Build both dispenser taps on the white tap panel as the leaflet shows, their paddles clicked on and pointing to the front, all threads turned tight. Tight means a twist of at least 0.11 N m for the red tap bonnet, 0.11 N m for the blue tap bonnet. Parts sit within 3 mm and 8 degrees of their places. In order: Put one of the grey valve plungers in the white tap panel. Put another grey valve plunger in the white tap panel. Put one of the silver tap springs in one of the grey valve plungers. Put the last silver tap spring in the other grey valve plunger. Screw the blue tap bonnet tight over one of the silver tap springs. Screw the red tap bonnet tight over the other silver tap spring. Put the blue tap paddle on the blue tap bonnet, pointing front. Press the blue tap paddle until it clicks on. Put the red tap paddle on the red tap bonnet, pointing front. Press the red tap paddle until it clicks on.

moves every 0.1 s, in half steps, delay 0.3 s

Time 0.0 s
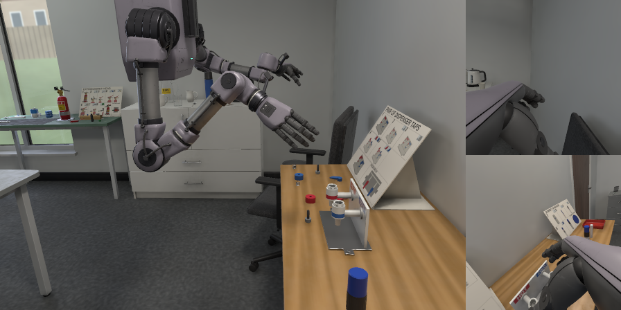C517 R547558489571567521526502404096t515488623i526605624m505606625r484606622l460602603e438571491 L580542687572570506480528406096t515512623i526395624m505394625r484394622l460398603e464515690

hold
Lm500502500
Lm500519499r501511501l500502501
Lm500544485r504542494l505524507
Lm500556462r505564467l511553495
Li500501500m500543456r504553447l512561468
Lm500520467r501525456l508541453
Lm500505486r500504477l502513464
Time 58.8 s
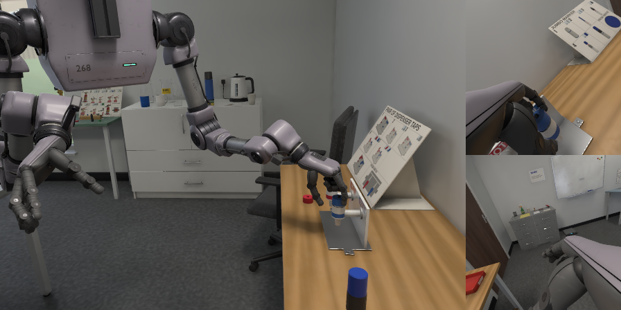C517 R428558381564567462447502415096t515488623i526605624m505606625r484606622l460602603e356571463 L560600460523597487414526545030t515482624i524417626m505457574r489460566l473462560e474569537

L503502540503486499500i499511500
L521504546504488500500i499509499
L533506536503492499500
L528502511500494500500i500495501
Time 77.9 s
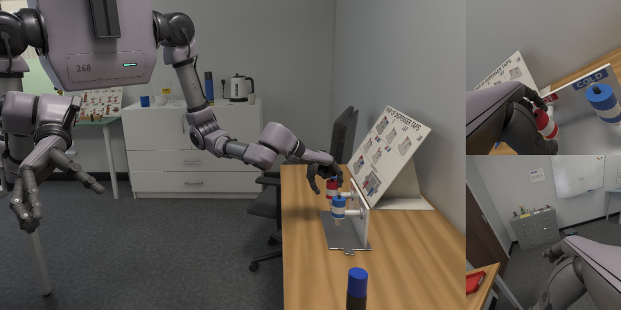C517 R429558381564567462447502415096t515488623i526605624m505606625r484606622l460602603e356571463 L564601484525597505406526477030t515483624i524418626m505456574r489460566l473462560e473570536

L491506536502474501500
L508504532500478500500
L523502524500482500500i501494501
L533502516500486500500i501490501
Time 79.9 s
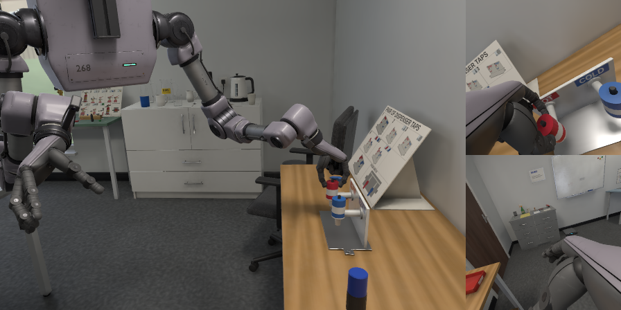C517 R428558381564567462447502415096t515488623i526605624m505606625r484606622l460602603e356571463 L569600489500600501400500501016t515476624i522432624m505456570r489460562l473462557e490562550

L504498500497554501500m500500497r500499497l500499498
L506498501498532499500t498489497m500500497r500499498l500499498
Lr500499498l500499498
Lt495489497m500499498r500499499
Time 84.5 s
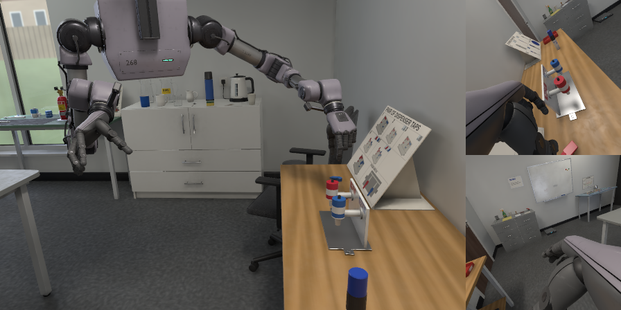C517 R422558447555567450431503428096t515488623i526605624m505606625r484606622l460602603e367571542 L582588523500600500482500598028t515483624i523424626m505457574r489460566l473462560e547525621

B479521488
B486514492
B493507496
hold
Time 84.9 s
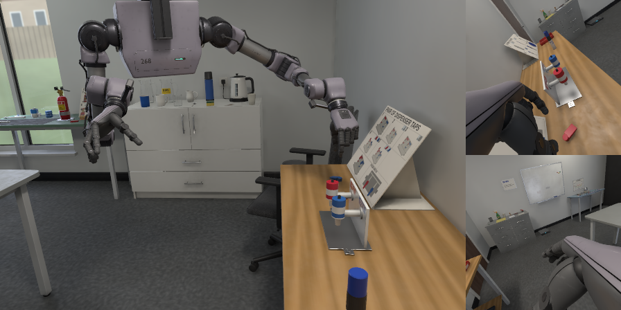C517 R422558467552567446427502432096t515488623i526605624m505606625r484606622l460602603e373571564 L587588533500600500488500599028t515483624i523424626m505457574r489460566l473462560e558525632

hold
hold
hold
hold
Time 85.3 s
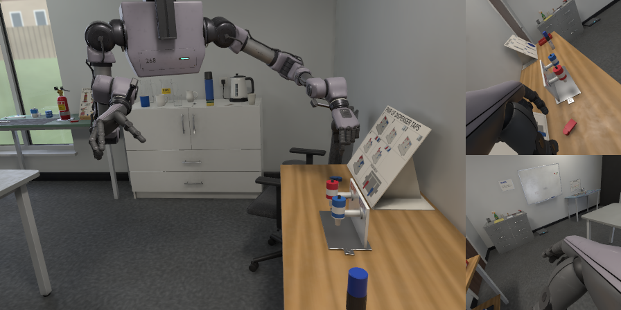C517 R423558472551567446426502433096t515488623i526605624m505606625r484606622l460602603e375571570 L589588535500600500490500599028t515483624i523424626m505457574r489460566l473462560e561524636

hold
L505490503t500498500i500502500
L511486509t500495500i500505500
L529498518
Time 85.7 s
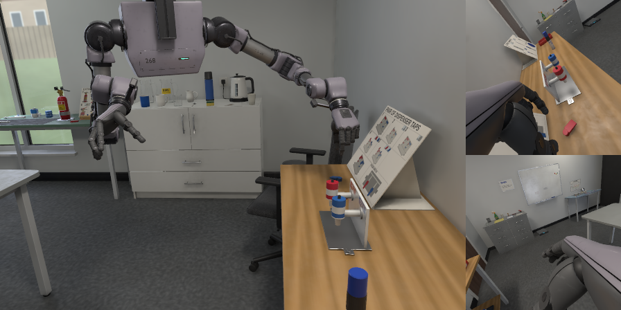C517 R423558471551567446426502433096t515488623i526605624m505606625r484606622l460602603e375571570 L588588535500600500490500599028t515483624i523424626m505457574r489460566l473462560e561524635

L543520530t500496500i500505500
L557544543503506499500t499500500i500501500
L563560551508516498500t500493499i499508498m500500499r500500499l500500499
L554560550513534498500t499500500i500501500m500499500r500500501l500500499
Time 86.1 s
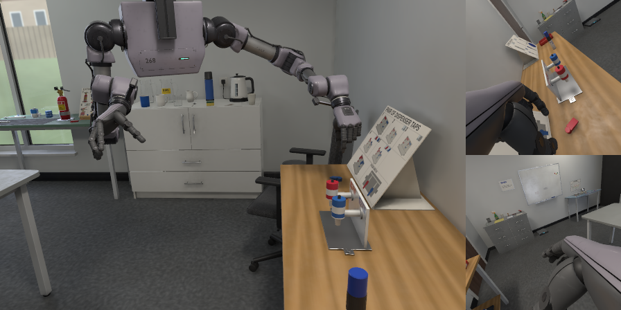C517 R423558471551567446426502433096t515488623i526605624m505606625r484606622l460602603e375571570 L592586537501600500490500599022t515480624i523428626m505457574r489460566l473462560e563518636

L540552552514552496500t500499500i500502500m500499500l500500501
L518540558502562496500t501493499i500506499m500500499r500500499l500500499
L500532566490566497500t500499500i500498500m500501500r500499500l500500501
L482526570477564492500r500499500
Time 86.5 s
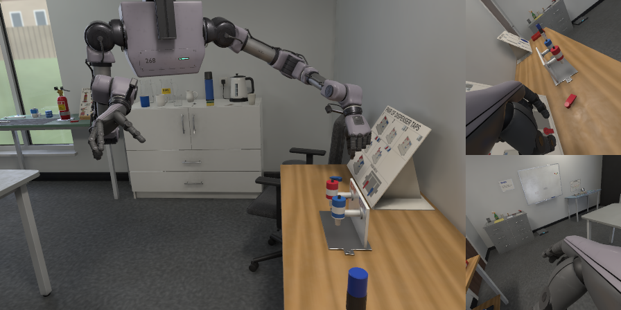C517 R423558472551567446426502433096t515488623i526605624m505606625r484606622l460602603e375571570 L604598548502600505504495600015t515475624i522434625m505456574r489460565l473462559e562524633

L463528567466558488500r500500501
L458536555463544484500
L464546540464530482500t500501500
L478546520474518486500
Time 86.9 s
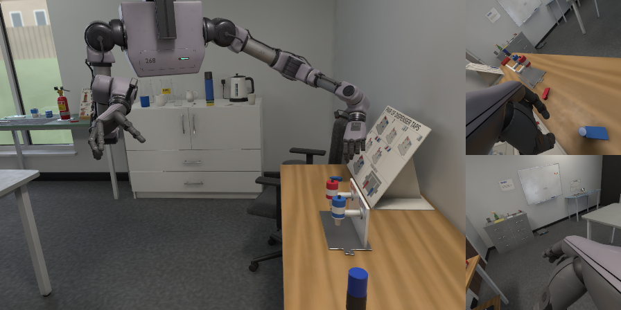C517 R423558471551567446426502433096t515488623i526605624m505606625r484606622l460602603e375571570 L605606561506600495549501587014t515474624i522433625m505457574r489459566l473462560e563523632

L490540506485510490500
L497522496
hold
L502500501500500500500
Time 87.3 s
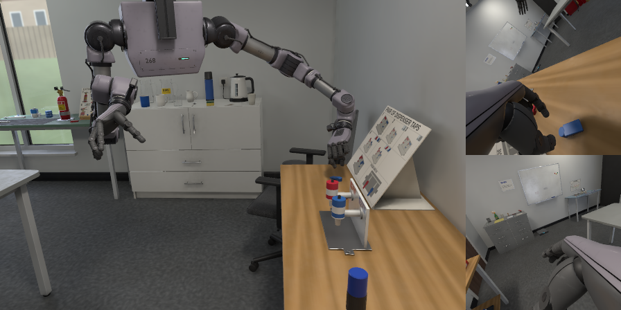C517 R423558472551567446426502433096t515488623i526605624m505606625r484606622l460602603e375571570 L598615569514594468570513570017t515476624i522431625m505457574r489460566l473462560e561522638

hold
hold
L502510496
L502520492
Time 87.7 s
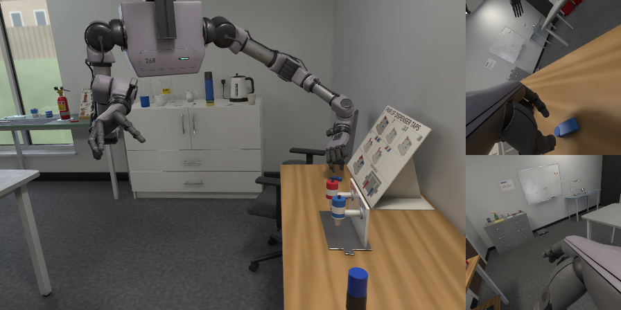C517 R423558471551567446426502433096t515488623i526605624m505606625r484606622l460602603e375571570 L598617568515593465571514569017t515476624i522431625m505457574r489460566l473462560e559526637

L501526489
L505526491
L505524491
L504520493t500499500
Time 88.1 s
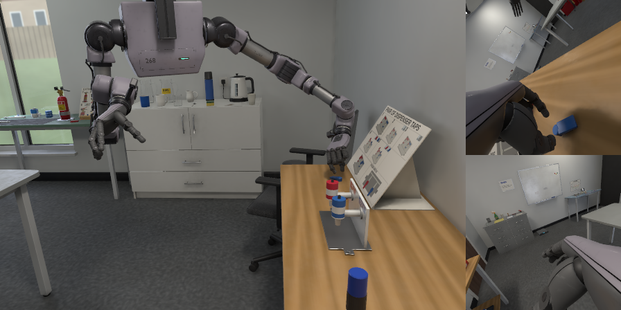C517 R423558471551567446426502433096t515488623i526605624m505606625r484606622l460602603e375571570 L598620568515592465571514569017t515476624i522431625m505457574r489460566l473462560e558529636

L502512496t500496500i500504500
L501506498
L500504500
Lt500497500i500504500
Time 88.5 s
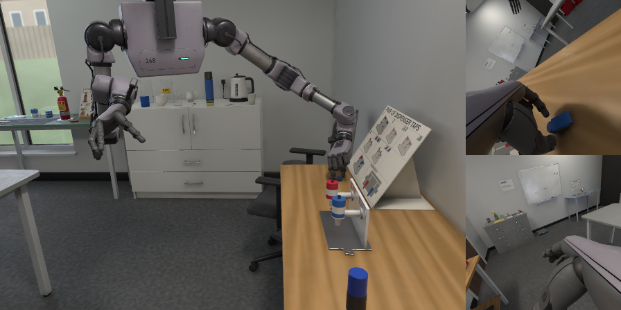C517 R423558471551567446426502433096t515488623i526605624m505606625r484606622l460602603e375571570 L599625566515593465571514569017t515476624i522431625m505457574r489460566l473462560e556535630

Lt500497500i500504500
hold
Lt500497500i500504500
Lt500497500i500504500
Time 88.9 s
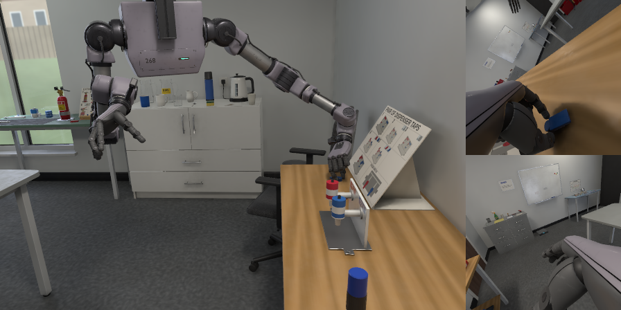C517 R423558471551567446426502433096t515488623i526605624m505606625r484606622l460602603e375571570 L599626565515593465571514569011t515472624i522435625m505457574r489460566l473462560e555536629

Lt500497500i500504500
Li500503499r500500499l500500499
L501498498t501493498i500506497m500500497r500500497l500500497
L500482496i499507497
L498464487t501491497i499508497m500500497r500500497
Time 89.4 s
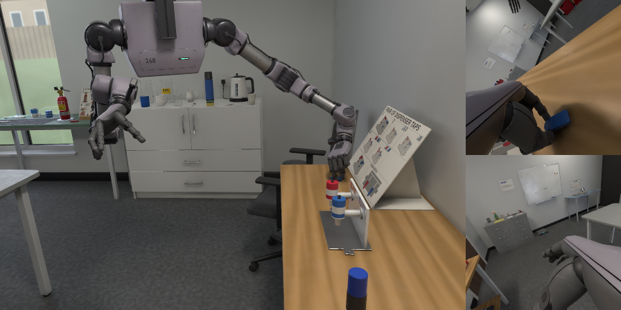C517 R423558471551567446426502433096t515488623i526605624m505606625r484606622l460602603e375571570 L599626565515593465571514569006t515469624i522439626m505457574r489460566l473462560e555536630

L491446463m500500497r500500497l500500498
L483434436m500500497l500500498
L476434411t502492498m500500497r500500497l500500498
L471440395499498502500m500500497r500500497l500500498
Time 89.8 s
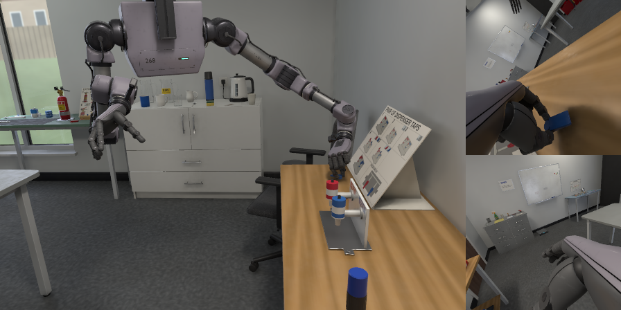C517 R423558471551567446426502433096t515488623i526605624m505606625r484606622l460602603e375571570 L599622564516593465571514569004t515468624i522440625m505457571r489460563l473462557e557533632

L469448390500488500500
L469452387500478500500m500500497r500499497l500499498
L465454385498464499500
L463456384498454499500
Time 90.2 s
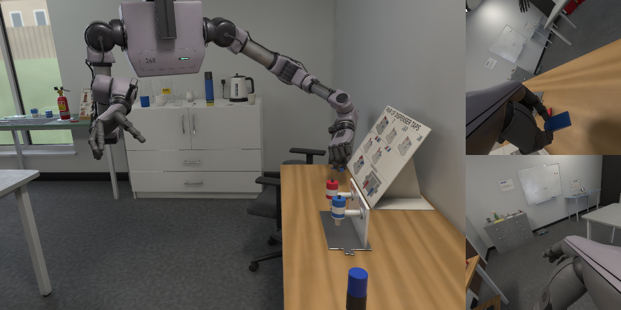C517 R423558471551567446426502433096t515488623i526605624m505606625r484606622l460602603e375571570 L594608546515593466571514569004t514468624i522440625m505457568r489460560l473462555e559529632

L462456386498448499500m500499498r500499499l500499498
L462456386498444499500
L462458386498442499500
L462460383499442497500
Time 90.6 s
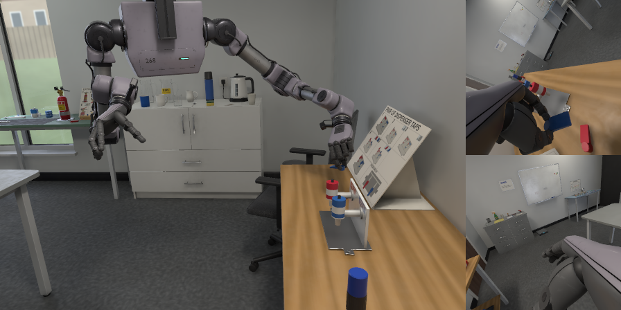C517 R423558472551567446426502433096t515488623i526605624m505606625r484606622l460602603e376571570 L587598522523593471552513585004t514468624i522440625m505457565r488459557l473462553e552542625

L460466382499450497500
L458472381501458498500
L457482383501474498500
L457490383501488498500
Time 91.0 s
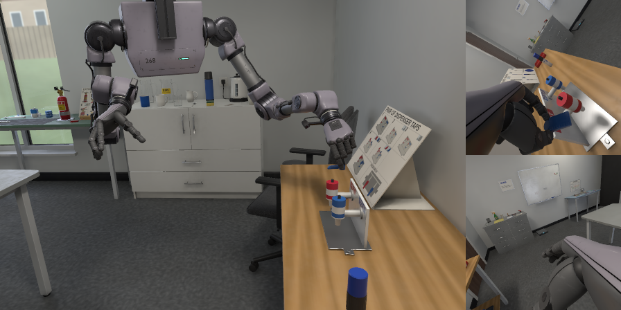C517 R423558471551567445425502433096t515488623i526605624m505606625r484606622l460602603e376571570 L579588497533593482513514598004t514468624i522440625m505456563r488458556l472461551e531561599

L464508400
L471524420
L480538453
L489540478
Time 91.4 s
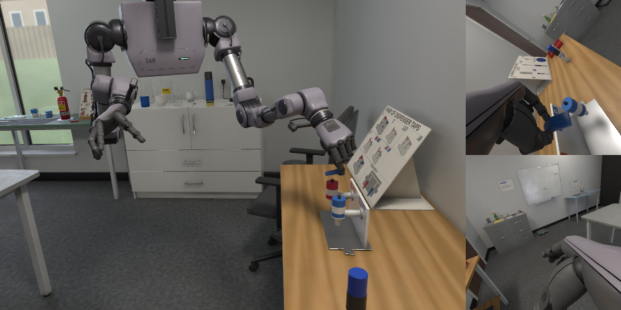C517 R423558471551567445425502433096t515488623i526605624m505606625r484606622l460602603e376571570 L570583471536593489491515599004t514468624i522440625m505456563r488458556l472461551e513559568

L494530494
L498510499
hold
hold
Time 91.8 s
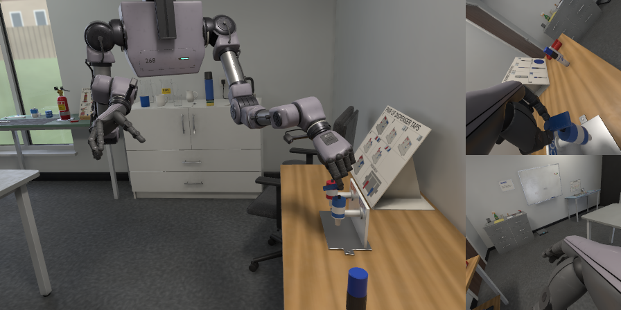C517 R423558471551567446426502433096t515488623i526605624m505606625r484606622l460602603e375571570 L566589459536593490491514599004t514468624i522440625m505456563r488458556l472461551e508554558

L502504501501496503500
L502504501500494504500
L503504499501490507500
L504506502501488507500
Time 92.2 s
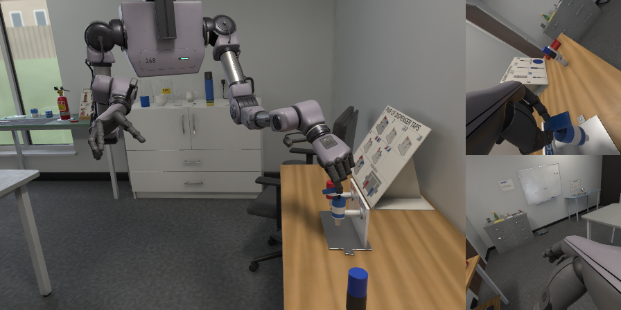C517 R423558471551567446426502433096t515488623i526605624m505606625r484606622l460602603e375571570 L566590459536593490491514599004t514468624i522440625m505456563r488458556l472461551e508554558

L502508501501492507500
L500510500t503492498m500499499r500499499l500499500
L500510500
L500512500t502494499i499506499
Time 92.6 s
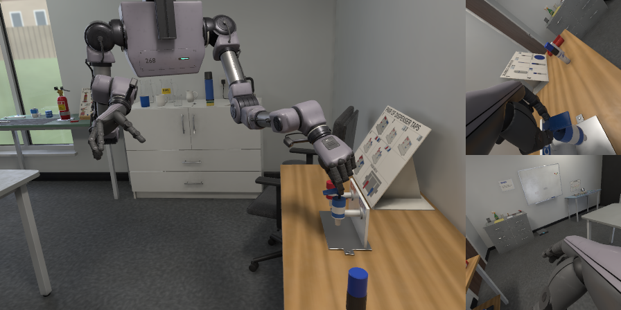C517 R423558471551567446426502433096t515488623i526605624m505606625r484606622l460602603e375571570 L566591459533594492484514598004t514468624i522440625m505456563r488458556l472461551e509554557

L500510500t500498500i500502500m500501501r500500501
L500504500t499500500i500500499m500501501r500501501l500501500
Lt499500500i500499500
Lt500501500i500499500
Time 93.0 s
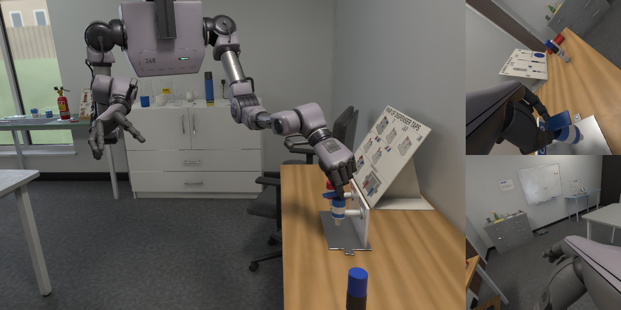C517 R423558471551567446426502433096t515488623i526605624m505606625r484606622l460602603e375571570 L566594459531595493482513598005t515468624i522440625m505455562r488457555l472460551e509553556

Li500499500
Lt500503500i500497500
Lt500506500i500494500m500501503r500501503l500501502
Lm500500506r500501505l500501505
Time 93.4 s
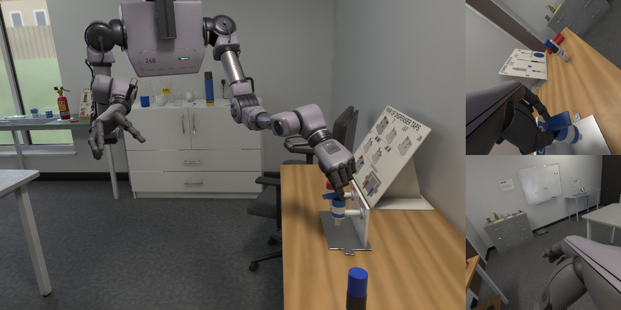C517 R423558471551567446426502433096t515488623i526605624m505606625r484606622l460602603e375571570 L566594459531595493482513598007t514469624i522438625m505456563r488458556l472461551e509553556

Lt501504500i501496500m500501507r500502506
Lt501502500i500498500m500500506r500501506l500501505
L502496501495500504500m500500505l500501504
L503490504487500511500i500499500r500500503
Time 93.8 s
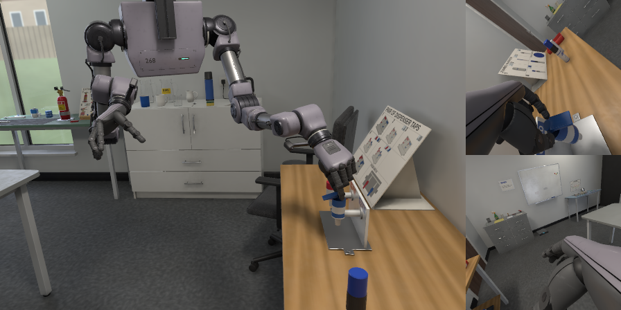C517 R423558471551567446426502433096t515488623i526605624m505606625r484606622l460602603e375571570 L566594459531595493482513598014t514474624i522434625m505456566r488459559l473462553e509553556

L503488511479500518500m500500502
L504490523473502524500m500500501r500500501
L502494533473502524500
L500500537477502521500
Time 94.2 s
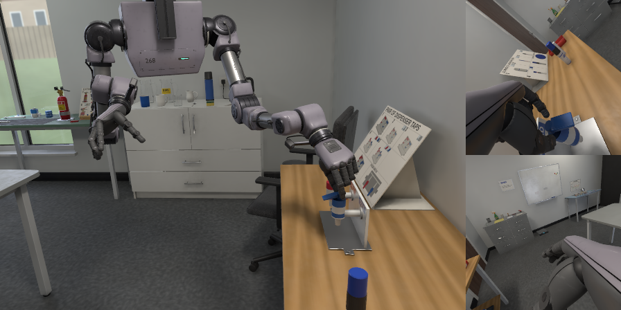C517 R423558471551567446426502433096t515488623i526605624m505606625r484606622l460602603e375571570 L567593460527596489482517597016t515476624i522432625m505456573r489460565l473463559e510554558

L499506527482502515500
L500508512
L501510503
L500512500
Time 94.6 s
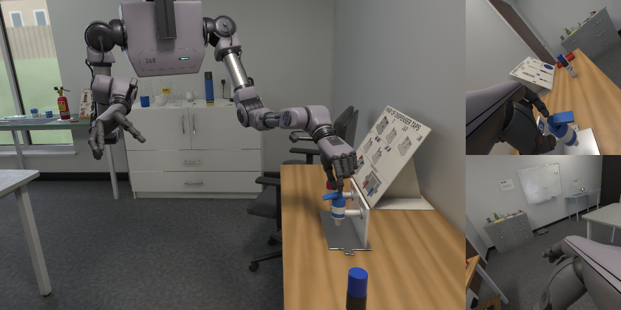C517 R423558471551567446426502433096t515488623i526605624m505606625r484606622l460602603e375571570 L566592465511595470479531593017t515476624i522431625m505457574r489460566l473463559e515560571

L500514500
L499518502
L499520502
hold
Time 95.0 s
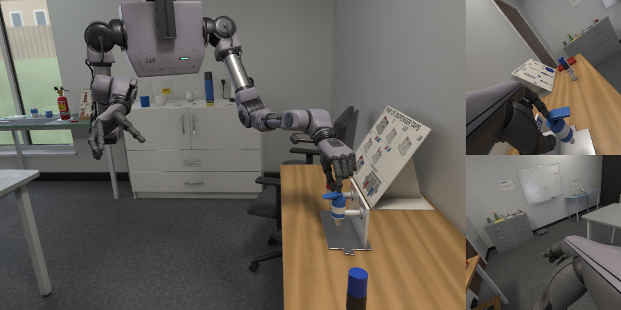C517 R423558471551567446426502433096t515488623i526605624m505606625r484606622l460602603e375571570 L566593466508594466478535591017t515476624i522431625m505456574r489460566l473463559e516561574

L500514504i500500501
L498504504i500500501
L498492504i500501501
L499480502
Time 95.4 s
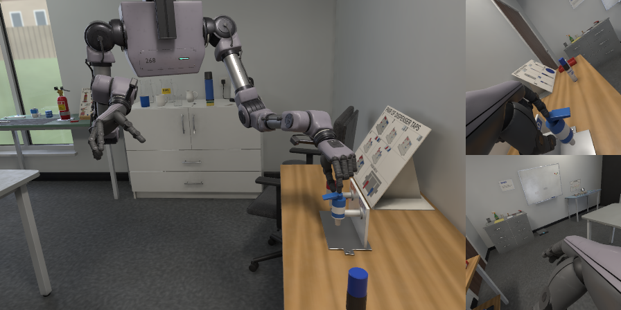C517 R423558471551567446426502433096t515488623i526605624m505606625r484606622l460602603e375571570 L566594466508593465478536591017t515476624i522431625m505456574r489460566l473463559e516561574

L500476500
hold
hold
hold
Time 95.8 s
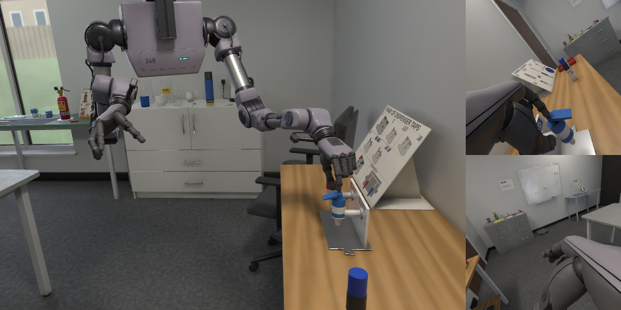C517 R423558472551567446426502433096t515488623i526605624m505606625r484606622l460602603e375571570 L566592467508594467478534591017t515476624i522431626m505456574r489460566l473463559e516561574

Li500500499
hold
hold
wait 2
L498502499
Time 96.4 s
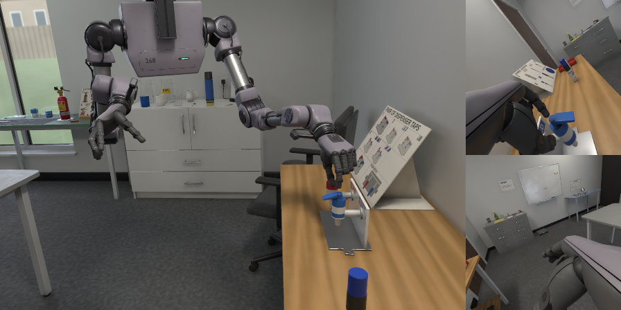C517 R423558471551567446426502433096t515488623i526605624m505606625r484606622l460602603e375571570 L566590467508594467478534591017t515476624i522431625m505456574r489460566l473463559e516561574

L498510499
L500520500
L500524500
L500522500
L500520500500502500500
L498524504
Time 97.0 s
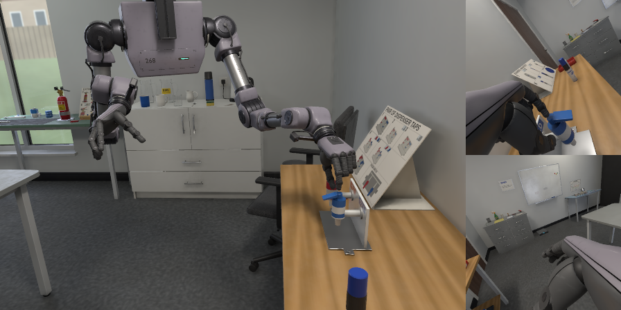C517 R423558471551567446426502433096t515488623i526605624m505606625r484606622l460602603e375571570 L566592467508594467478534591017t515476624i522431625m505456574r489460566l473463559e516561574

L499524506i500499501
L497522505
L498510504i500499502
L498498504
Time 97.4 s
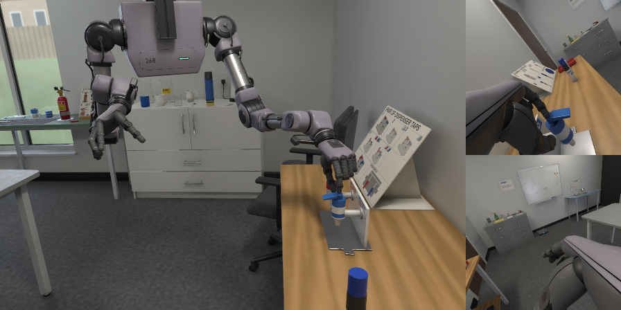C517 R423558471551567446426502433096t515488623i526605624m505606625r484606622l460602603e375571570 L566594466508593465479536591017t515476624i522431625m505456574r489460566l473463559e516561574

L498484504
L500474500
L501480498i500501499
hold
